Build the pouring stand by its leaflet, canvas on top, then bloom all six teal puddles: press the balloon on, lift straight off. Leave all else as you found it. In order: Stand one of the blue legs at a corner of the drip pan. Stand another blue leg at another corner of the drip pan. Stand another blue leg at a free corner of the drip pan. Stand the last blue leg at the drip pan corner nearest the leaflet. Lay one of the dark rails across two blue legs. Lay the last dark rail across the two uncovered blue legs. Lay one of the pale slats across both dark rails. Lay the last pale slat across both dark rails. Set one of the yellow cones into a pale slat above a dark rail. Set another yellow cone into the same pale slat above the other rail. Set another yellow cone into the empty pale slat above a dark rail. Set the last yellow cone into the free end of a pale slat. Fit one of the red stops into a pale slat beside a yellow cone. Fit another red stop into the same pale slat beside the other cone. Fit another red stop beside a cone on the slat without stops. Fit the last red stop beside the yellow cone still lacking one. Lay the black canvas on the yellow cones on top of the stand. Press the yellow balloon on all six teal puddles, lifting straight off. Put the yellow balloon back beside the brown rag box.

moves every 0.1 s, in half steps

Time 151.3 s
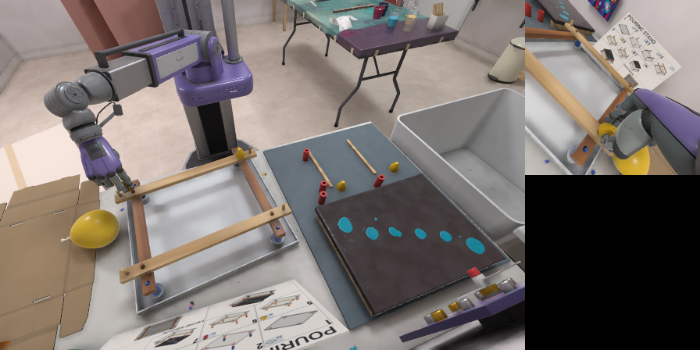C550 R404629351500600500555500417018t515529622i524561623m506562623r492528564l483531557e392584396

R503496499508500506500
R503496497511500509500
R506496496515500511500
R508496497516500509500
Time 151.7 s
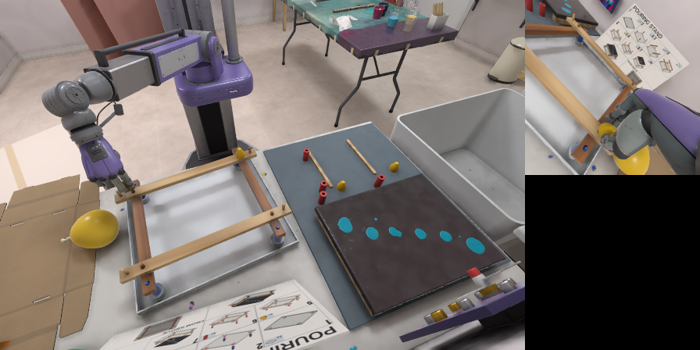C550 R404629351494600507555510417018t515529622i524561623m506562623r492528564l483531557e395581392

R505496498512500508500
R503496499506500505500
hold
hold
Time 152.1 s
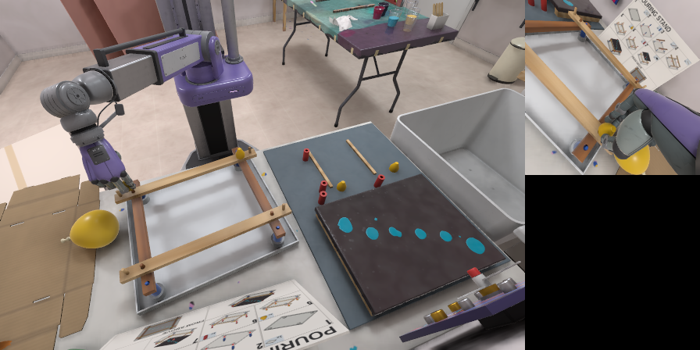C550 R405628351490599513554516418018t515529622i524561623m506562623r492528564l483531557e397580389

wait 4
R499506502
R499514502
R499520502
R500524500
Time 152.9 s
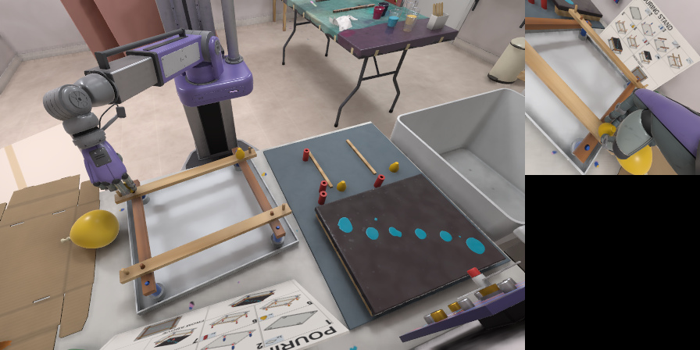C550 R405630351490599513554516418018t515529622i524561623m506562623r492528564l483531557e397582389

R500522500
R502518501
hold
Rt499512496i499498500m500493497
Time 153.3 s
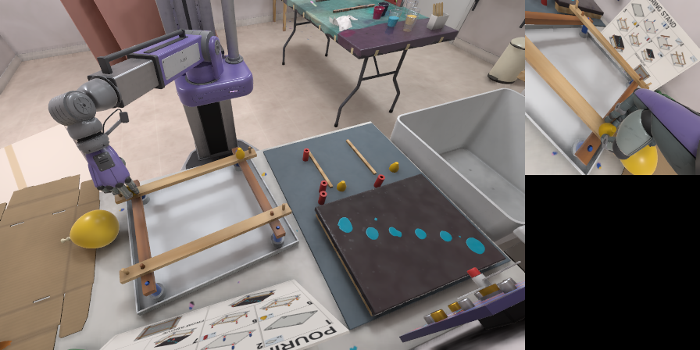C550 R405634351490599513554516418018t514528622i524561623m506562623r492528564l483531557e397584389

hold
R499504502t500514496
Rt501519494i499495499m500490496
Rt500510497i500498499m500495498r500500499
Rt500499500i501500500m499500500r500500501
R499502502i500501500m500501500r499500500
R499500502t500499500r500500499
Rt500499500i499501500m500501500r500500499
R500498500t500499500i500502500m500501500
R500496500t500495500i500507500m500505500r500500501l500500501
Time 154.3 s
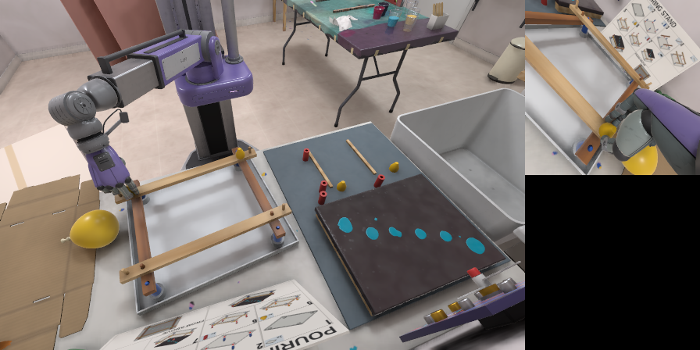C550 R405634351490599513554516418023t514526622i523563623m506565623r492528564l483531557e397584389

R500492500t500491500i500511500m500509500r499501506l500500502
R501486503t501490500i500513500m500511500l500500508
R504478502t501492500i500511500m500510500r499503507l500500506
R518470504t501497500i500506499r500501504l500501506
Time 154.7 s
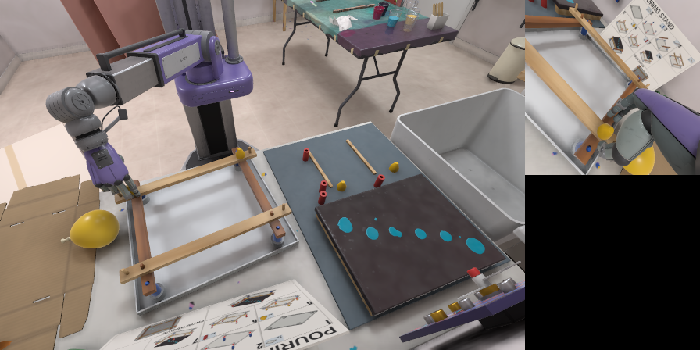C550 R405631351490599513554516418047t515516622i523578624m506577623r491530572l482530563e398583389

R539462507r500501503l500501504
R565462512r500501503
R590470515499500497500r500501503l500501502
R604480517497500497500r500501503l500501502
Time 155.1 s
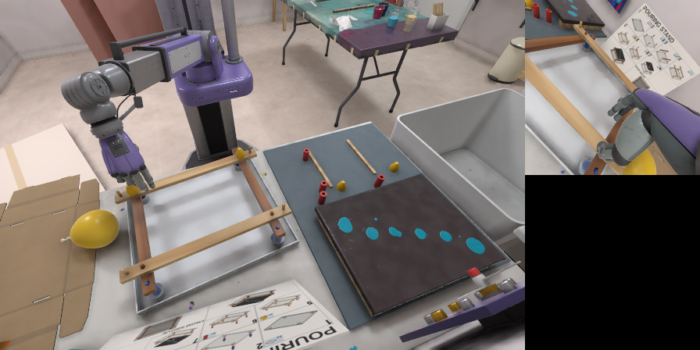C550 R420624353491599513555516418048t515516622i523579623m506579623r492531576l482532567e408577391

R612488519l500501504
R614492520496500498500
R617496519
R615498518497500497500
